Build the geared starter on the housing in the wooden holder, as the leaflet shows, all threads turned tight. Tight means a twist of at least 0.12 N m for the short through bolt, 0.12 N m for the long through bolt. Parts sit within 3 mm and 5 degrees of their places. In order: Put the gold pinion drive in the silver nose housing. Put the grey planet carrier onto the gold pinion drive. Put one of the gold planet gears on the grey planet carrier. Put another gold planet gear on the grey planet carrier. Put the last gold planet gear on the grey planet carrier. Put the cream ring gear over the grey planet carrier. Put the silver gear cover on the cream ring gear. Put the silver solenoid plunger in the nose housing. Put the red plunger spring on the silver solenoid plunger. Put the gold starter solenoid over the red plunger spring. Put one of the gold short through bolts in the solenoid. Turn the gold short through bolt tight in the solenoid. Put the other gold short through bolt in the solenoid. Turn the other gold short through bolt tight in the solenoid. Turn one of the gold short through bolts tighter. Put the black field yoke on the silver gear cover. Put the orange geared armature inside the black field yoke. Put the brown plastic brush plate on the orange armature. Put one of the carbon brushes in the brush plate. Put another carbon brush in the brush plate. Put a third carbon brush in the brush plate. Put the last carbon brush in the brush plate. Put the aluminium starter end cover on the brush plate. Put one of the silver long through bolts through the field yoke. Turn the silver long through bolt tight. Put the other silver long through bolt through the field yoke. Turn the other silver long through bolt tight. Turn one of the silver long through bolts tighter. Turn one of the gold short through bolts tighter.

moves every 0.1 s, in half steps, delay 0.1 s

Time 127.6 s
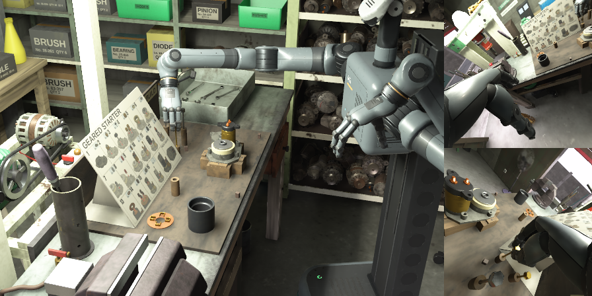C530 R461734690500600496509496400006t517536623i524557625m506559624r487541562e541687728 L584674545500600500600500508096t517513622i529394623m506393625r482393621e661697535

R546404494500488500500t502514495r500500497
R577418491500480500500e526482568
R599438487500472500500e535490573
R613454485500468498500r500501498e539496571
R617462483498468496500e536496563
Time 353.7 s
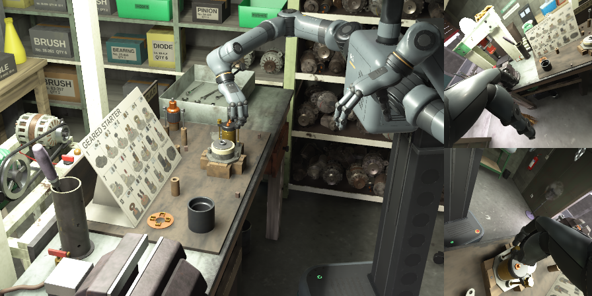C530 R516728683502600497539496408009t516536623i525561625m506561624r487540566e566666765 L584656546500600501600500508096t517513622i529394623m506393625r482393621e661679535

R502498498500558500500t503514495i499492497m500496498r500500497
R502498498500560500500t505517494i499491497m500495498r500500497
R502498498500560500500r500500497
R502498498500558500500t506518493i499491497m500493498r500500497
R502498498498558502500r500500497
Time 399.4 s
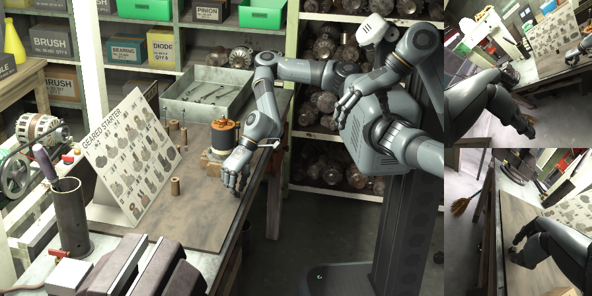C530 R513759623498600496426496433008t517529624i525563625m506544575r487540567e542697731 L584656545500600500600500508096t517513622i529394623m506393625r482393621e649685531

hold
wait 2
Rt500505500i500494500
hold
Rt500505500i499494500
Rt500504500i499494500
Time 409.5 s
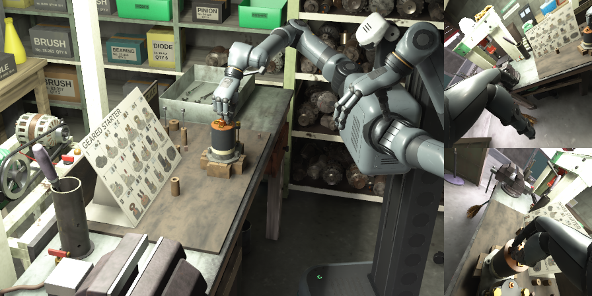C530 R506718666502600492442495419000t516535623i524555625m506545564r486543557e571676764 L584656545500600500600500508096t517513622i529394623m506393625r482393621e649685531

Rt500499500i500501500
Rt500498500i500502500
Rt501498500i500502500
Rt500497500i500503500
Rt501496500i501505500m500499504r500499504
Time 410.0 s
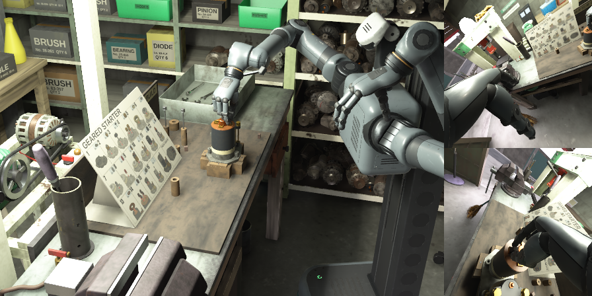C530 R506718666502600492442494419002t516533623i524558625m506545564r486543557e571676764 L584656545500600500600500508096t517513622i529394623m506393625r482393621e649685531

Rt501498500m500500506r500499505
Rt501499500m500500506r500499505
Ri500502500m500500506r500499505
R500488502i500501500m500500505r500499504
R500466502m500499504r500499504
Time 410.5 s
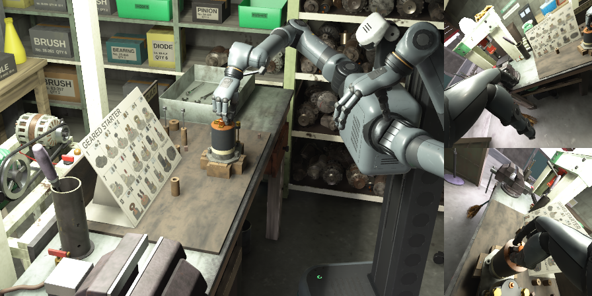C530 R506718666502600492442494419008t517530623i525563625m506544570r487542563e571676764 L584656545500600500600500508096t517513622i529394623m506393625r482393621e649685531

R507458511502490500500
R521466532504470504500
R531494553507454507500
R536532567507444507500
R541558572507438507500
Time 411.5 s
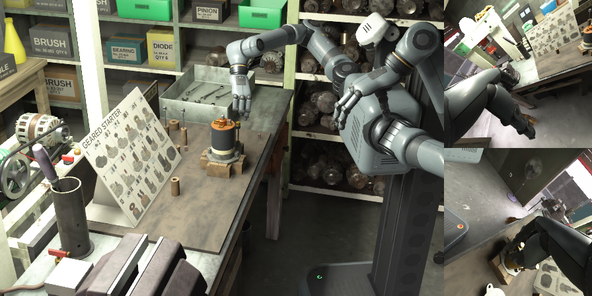C530 R521727692493600496515497401008t517530623i525563625m506543574r487541566e586679773 L584656545500600500600500508096t517513622i529394623m506393625r482393621e649685531

R541566576501436510500
R541566576499436510500
R541566574497436510500
R539564573497440508500
R531560557499452506500
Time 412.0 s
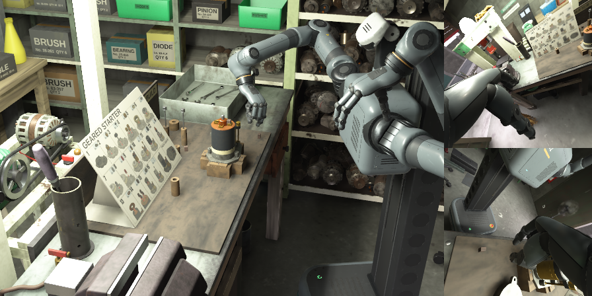C530 R531744712486598488568501426008t517530623i525563625m506543574r487541566e594680775 L584656545500600500600500508096t517513622i529394623m506393625r482393621e649685531

R519552534500470504500
R510538517500484500500
R505520506
hold
hold
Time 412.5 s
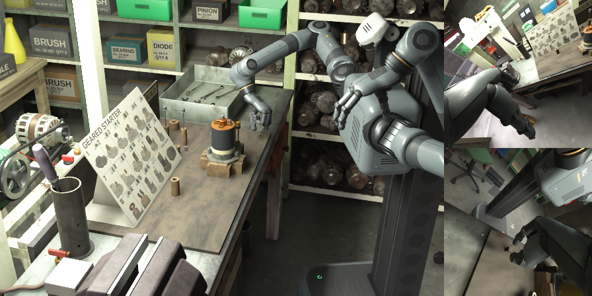C530 R536755720487597482584501446008t517530623i525563625m506543574r487541566e595682776 L584656545500600500600500508096t517513622i529394623m506393625r482393621e649685531

hold
hold
R500508500500496500500
R502516498500492500500
R502520498e490500497
R500518498
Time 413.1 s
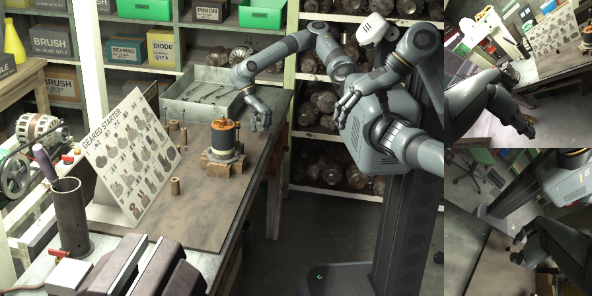C530 R537757720487598482586502448008t517530623i525563625m506543574r487541566e594683776 L584656545500600500600500508096t517513622i529394623m506393625r482393621e649685531

R500510498
hold
hold
hold
Rt500502500i500497500
Rt500504500i500495500
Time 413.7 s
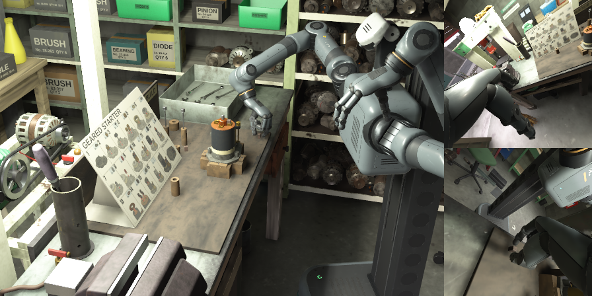C530 R537760720487598482586502449008t517530623i525563625m506543574r487541566e593683776 L584656545500600500600500508096t517513622i529394623m506393625r482393621e649685531

Rt500504500
Rt500504500i500495500
Rt500504500i500495500
Ri500494500
Rt500502500i500497499
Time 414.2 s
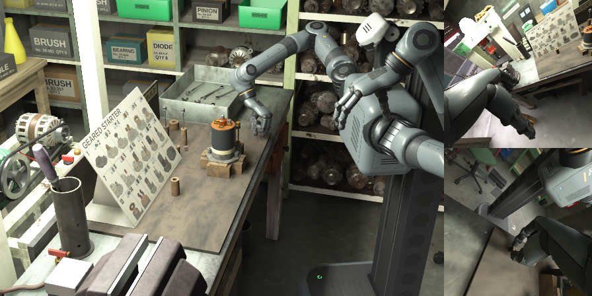C530 R537759720487598482586502449000t517534624i524558625m506543574r487541566e593683776 L584656545500600500600500508096t517513622i529394623m506393625r482393621e649685531

Rt501505498i500494497m500500499r500500498
Rt501510496i499491495m500500497r500500497
hold
R500496500t502510497i499490496m500500497r500500497
R495476494m500500497r500500497
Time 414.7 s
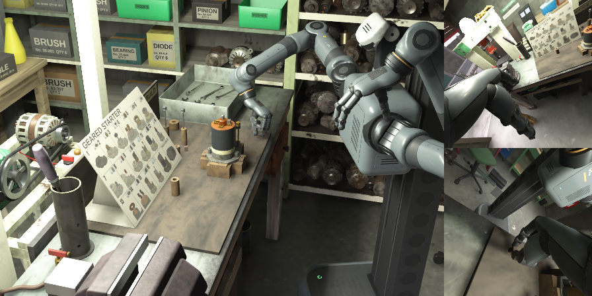C530 R537759720488598482586501449000t516536623i524556624m506544572r487541564e593682776 L584656545500600500600500508096t517513622i529394623m506393625r482393621e649685531

R486450483500502496500m500500497
R468432457499504490500m500500497r500500497
R447422431497506484500
R436418418496508480500m500500497r500501497
R436416416496510478500
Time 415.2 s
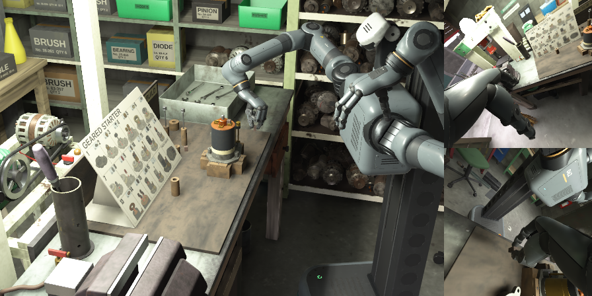C530 R530746711493598481584496447000t516536623i524556624m506544568r487541560e584684773 L584655545500600500600500508096t517513622i529394623m506393625r482393621e649685531

R438416415496508478500
R438416415494508480500t503509498m500501498r500501498e409500434
R436416414494508480500e417494425
R438418415494508480500e424492419
R440422419494506482500e431490412
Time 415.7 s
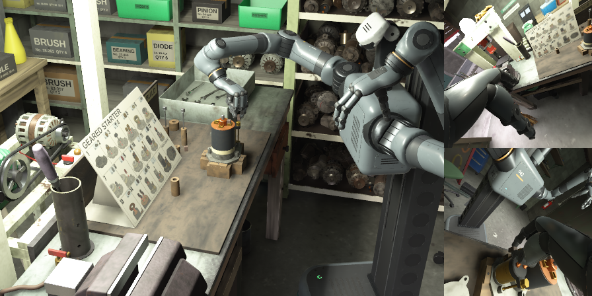C530 R514723689511597478577478441000t516536623i524556624m506544565r486542557e560685757 L584656545500600500600500508096t517513622i529394623m506393625r482393621e649685531

R447432429495506484500e442492413
R463470451495506490500e464498441
R480506476497504494500
R491514493
R498508500
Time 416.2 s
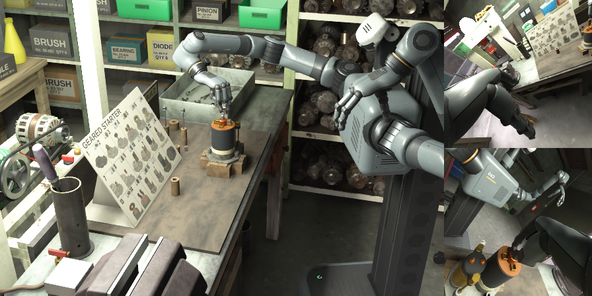C530 R502712672522594473571466438000t516536623i524556625m506545564r486542556e547685739 L584656545500600500600500508096t517513622i529394623m506393625r482393621e649685531

hold
hold
hold
R502506500501502510500
R504512500503506516500
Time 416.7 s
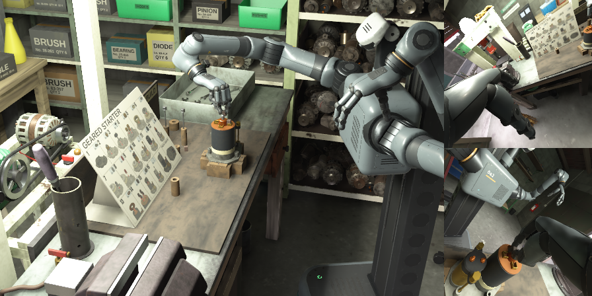C530 R502712672522594473571466438000t516536623i524556625m506545564r486542556e547685739 L584656545500600500600500508096t517513622i529394623m506393625r482393621e649685531

R504512500503504512500
R502510500
R500508498
R498508498
R500506500
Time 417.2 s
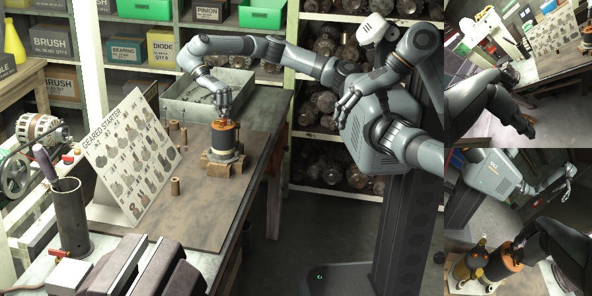C530 R502715672514596474572472436000t516536623i524556625m506545564r486542556e549684743 L584656545500600500600500508096t517513622i529394623m506393625r482393621e649685531

hold
R500502500t504509497m500500499
R498502500
hold
R498500500
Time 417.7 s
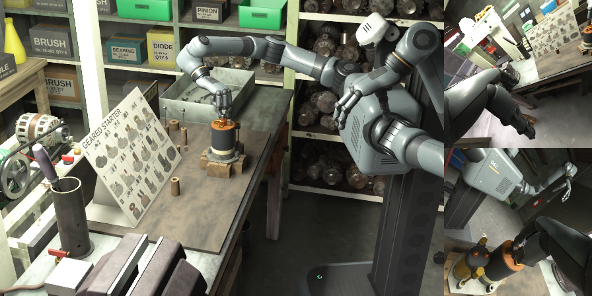C530 R502716672514596474572472436000t517536623i524556625m506545563r486542556e549685743 L584656545500600500600500508096t517513622i529394623m506393625r482393621e649685531

R498502500
hold
R500502500
R500502500500500502500
R504502500503500510500
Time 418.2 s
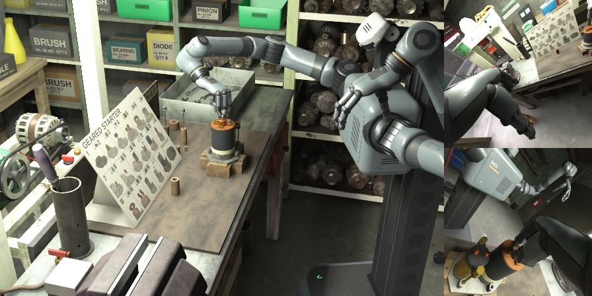C530 R502716672514596474572472436000t517536623i524556625m506545563r486542556e549685742 L584656545500600500600500508096t517513622i529394623m506393625r482393621e649685531

R506502499506500518500
R508502499506500524500
R510502499506500526500e520480524
R508502499506494522500
R506502499505488516500
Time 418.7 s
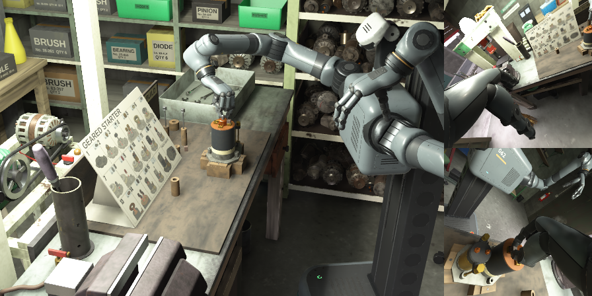C530 R503717672498598479575487435000t517536623i524556625m506545563r486542556e552682747 L584656545500600500600500508096t517513622i529394623m506393625r482393621e649685531

R502502500503490508500
hold
hold
hold
Rt501507498i499492498
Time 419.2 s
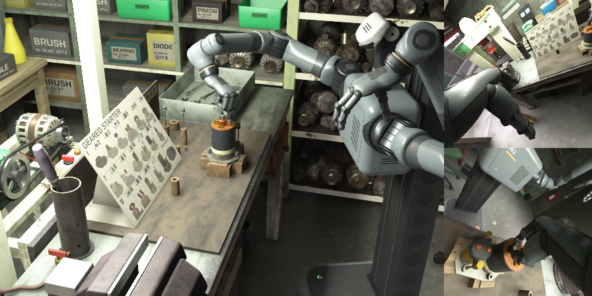C530 R503717672493598480580494440000t517536623i524556625m506545563r486542556e553681747 L584656545500600500600500508096t517513622i529394623m506393625r482393621e649685531

Rt501502499i500497499
Rt500499500i500501500
Rt500499500
Rt500498500i500502500
Rt500498500i500502500
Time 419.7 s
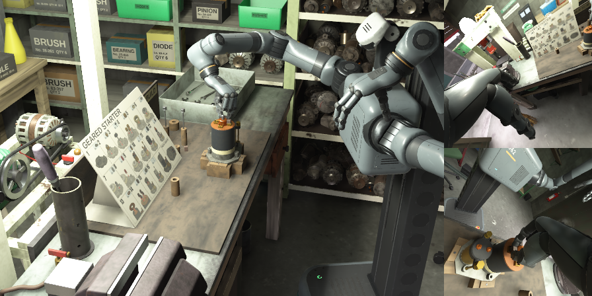C530 R503717672493598480580494440000t517534623i524558625m506545563r486542556e553681747 L584656545500600500600500508096t517513622i529394623m506393625r482393621e649685531

Rt500496500i500504500
Rt500497500m500499502r500499502
Ri500503500m500500506r500499505
Ri500502500m500498507r500498508
R500496500t500499500m500499507
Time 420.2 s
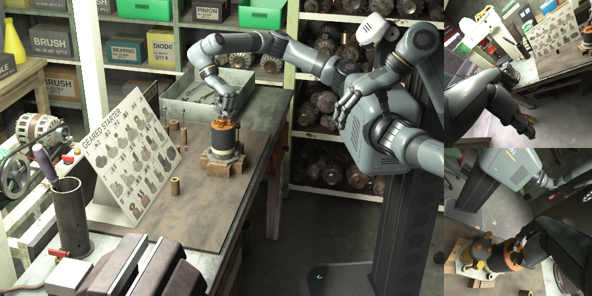C530 R503717672493598480580494440006t517530623i525562625m506544566r487542558e553681747 L584656545500600500600500508096t517513622i529394623m506393625r482393621e649685531

R500476500m500500506r500499505
R496458502500504502500r500500503
R478466518496522504500
R453490535493542507500e523494530
R436530548493556509500m500500501e532504543
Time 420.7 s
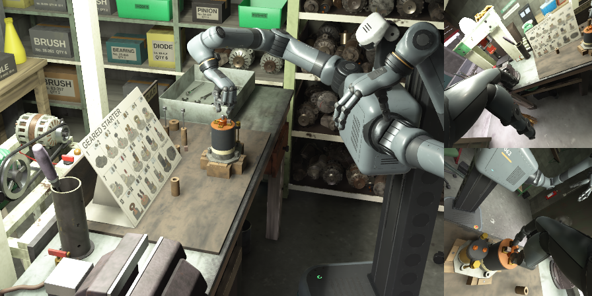C530 R501711673490598480575495435008t517530623i525563625m506544574r487540566e554680748 L584656545500600500600500508096t517513622i529394623m506393625r482393621e649685531

R427562555493562513500e537514549
R425580555493564513500e537520547
R425582553495566514500e532518539
R426584551497566514500e527518532
R432590547499560514500e520516522
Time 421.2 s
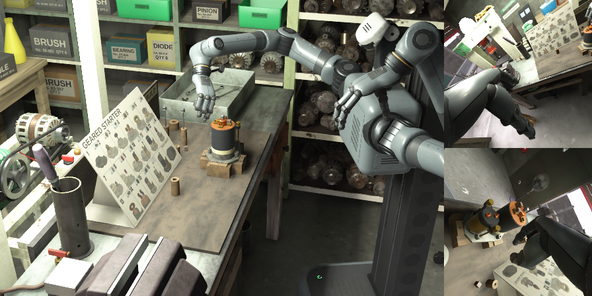C530 R479729689468594488524496403008t517530623i525563625m506544575r487540566e563684760 L584656545500600500600500508096t517513622i529394623m506393625r482393621e649685531

R443600537499548512500e511516513
R458602526501534510500
R479588514501520506500
R492564505500508504500
R500534500
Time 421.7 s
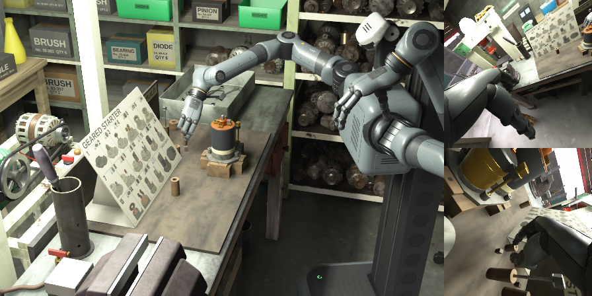C530 R468751697460592500491496400008t517530623i525563625m506544575r487540566e564688762 L584656545500600500600500508096t517513622i529394623m506393625r482393621e649685531

R502512500
hold
hold
hold
R500510500
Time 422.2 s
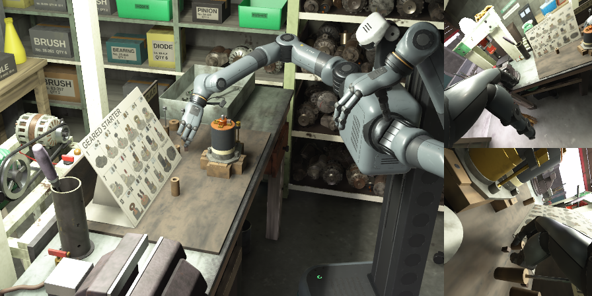C530 R468755697459591500491496401008t517530623i525563625m506544575r487540566e563690762 L584656545500600500600500508096t517513622i529394623m506393625r482393621e649685531

R502520500
R502524500
R500522500
R500512500500498500500
hold
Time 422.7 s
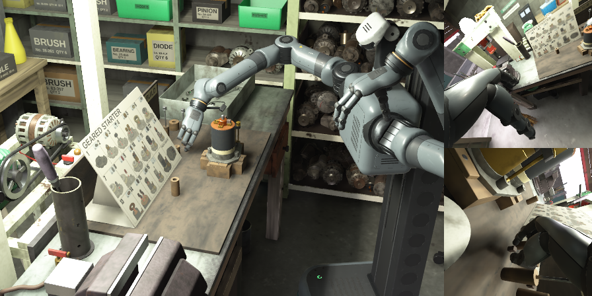C530 R468760697459591500491496400008t517530623i525563625m506544575r487540566e563692761 L584656545500600500600500508096t517513622i529394623m506393625r482393621e649685531

hold
hold
Rt500504501i499495500
hold
Rt500504500i499495500
Rt500506500i499494500
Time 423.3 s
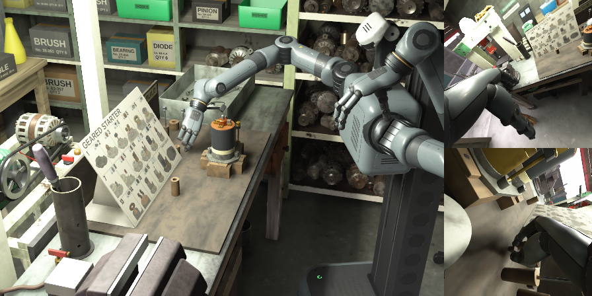C530 R468760697459591500491496400003t517533624i525559625m506544575r487540566e563692761 L584656545500600500600500508096t517513622i529394623m506393625r482393621e649685531

Rt500506500i499494500
Rt500501499i500498499
Rt501504498i499495497m500500499
Rt502508497i499491496m500500497r500500497
Rt502511497i499490496
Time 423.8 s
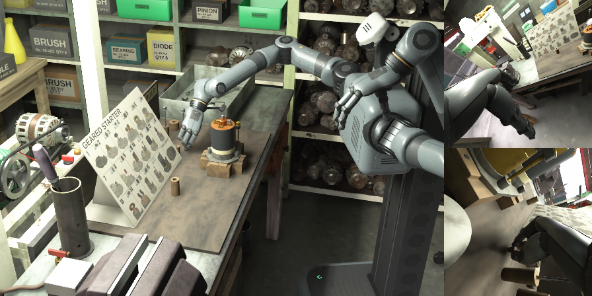C530 R468760697459591500491496400000t516535623i524556625m506544575r487540566e563692761 L584656545500600500600500508096t517513622i529394623m506393625r482393621e649685531

R500500500m500500497r500500497
R500488500i499490496m500500497r500500497
R502466498m500500497r500500497
R507438491502504500500m500500497r500500497
R516412482502510500500e516454504
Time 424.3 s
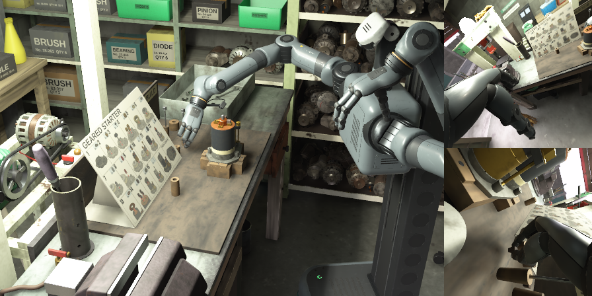C530 R468755697459591500491496400000t515536623i524556625m506544570r487540561e563691762 L584656545500600500600500508096t517513622i529394623m506393625r482393621e649685531

R529400471502518500500t503510497m500500497r500501497e527442508
R544402456502526500500
R553410443504532500500
R558416438504534500500m500500497r500501498
R562418436502536500500
